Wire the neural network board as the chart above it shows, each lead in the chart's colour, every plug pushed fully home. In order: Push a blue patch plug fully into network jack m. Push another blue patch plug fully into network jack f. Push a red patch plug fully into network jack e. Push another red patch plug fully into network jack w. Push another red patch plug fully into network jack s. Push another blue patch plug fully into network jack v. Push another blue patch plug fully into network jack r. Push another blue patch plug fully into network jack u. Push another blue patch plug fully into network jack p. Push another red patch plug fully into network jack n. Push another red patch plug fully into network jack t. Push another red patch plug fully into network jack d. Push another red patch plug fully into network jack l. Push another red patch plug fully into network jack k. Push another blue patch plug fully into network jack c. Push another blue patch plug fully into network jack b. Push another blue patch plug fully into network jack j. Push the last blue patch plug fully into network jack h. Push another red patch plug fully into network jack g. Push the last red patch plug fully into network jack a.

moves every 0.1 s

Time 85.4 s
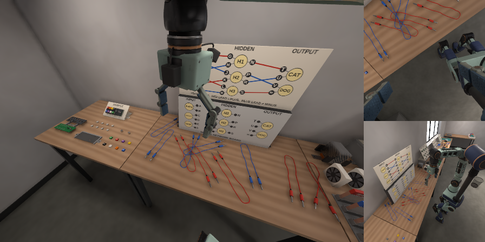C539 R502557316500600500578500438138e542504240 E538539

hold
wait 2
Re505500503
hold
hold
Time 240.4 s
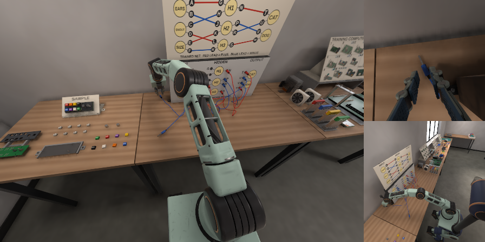C547 R459634447491589544596495529026e507554341 E493547

hold
hold
hold
R501506503
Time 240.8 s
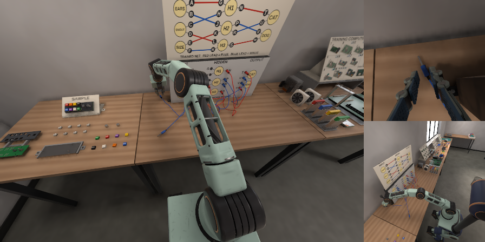C547 R459635447491589545596495529026e507554341 E493547

R502512505
R501516504
R500515502
R500511501
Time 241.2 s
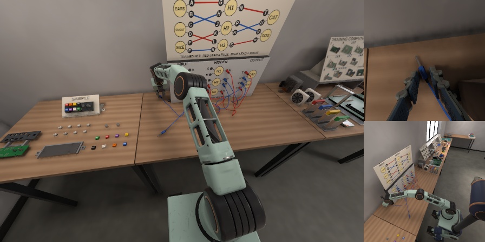C547 R460641449491589544596495529026e507558342 E493547

R500507500
R500504499
hold
hold
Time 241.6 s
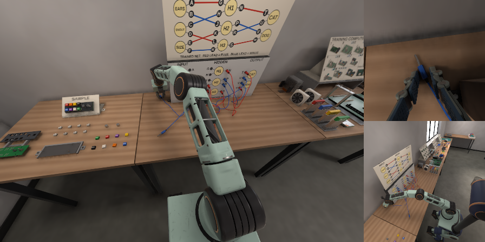C547 R460643449491589544596495529026e507559343 E493547

R500499501500500500474
hold
hold
hold
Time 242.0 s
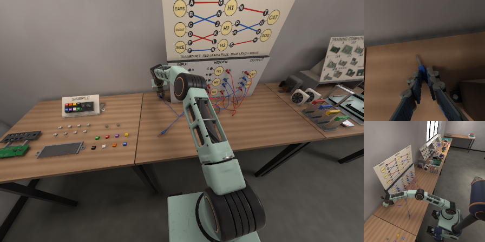C547 R460643449491589544596495529014e507559343 E493547

hold
hold
R500499498
R500491492
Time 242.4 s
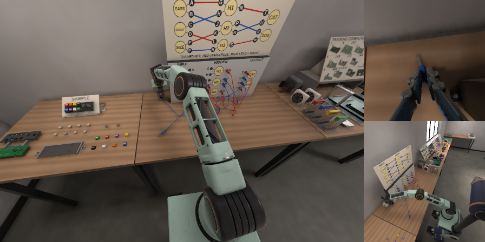C547 R460642448491589544596495529013e507558342 E493547

R499480486
R500470476
R501466468
R502463463
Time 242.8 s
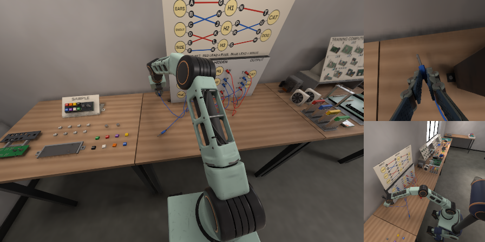C547 R459629437491589545596495529013e510543335 E493547

R504463459
R507464459499501499500
R511464461
R516463463498502500500e519467467
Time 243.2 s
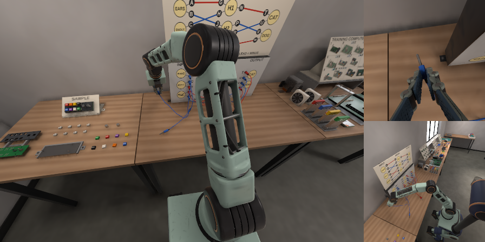C547 R463613419491589546596495528013e515524320 E493547

R522463465498502501500
R527465469
R529465472499502500500
R534466475
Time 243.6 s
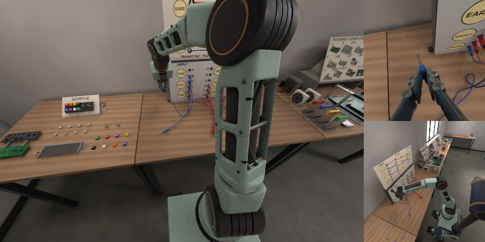C547 R476597406492589546597496525013e523511303 E493547

R538468478498502500500
R543472484498502501500
R546476490
R551480496499502500500
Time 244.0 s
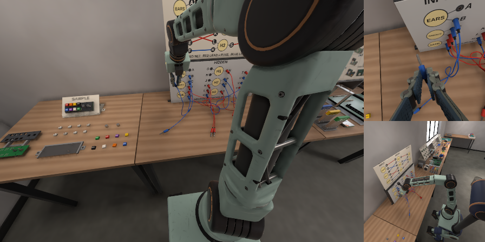C547 R495585399492589545597498522013e530505288 E493547

R553484501499502500500
R552490505499502500500
R554494508500502500500
R554500511500502501500
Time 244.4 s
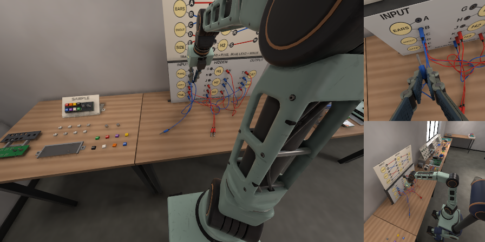C547 R519581402493589544598499519013e534504284 E493547

R552505513500502501500
R550513515500502500500
R546519517500502500500
R541525522500502500500
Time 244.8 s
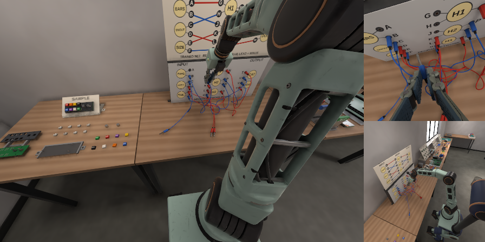C547 R541588409493590543599500517013e540506291 E493547

R535528526500502500500
R525527528
R516524527e515516527
R507518522501501499500e511514521
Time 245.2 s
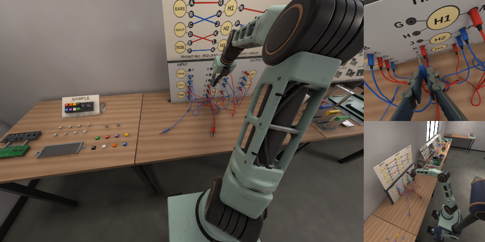C547 R551600420493590543599500516013e548513304 E493547

R503512516e505510515
R500506509e501505508
hold
hold
